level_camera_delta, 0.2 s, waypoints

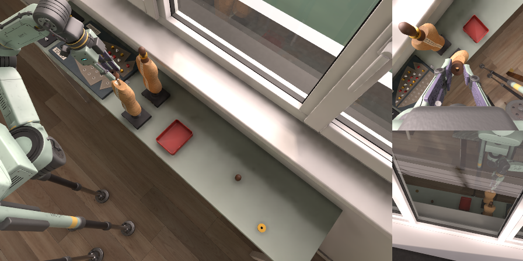R -299 668 506, 25 97 1, 1 1 -100, 25. Base. Camera 1006, -2 92 40, 100 2 0

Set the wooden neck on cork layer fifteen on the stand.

R501511502500500500495 B500501500
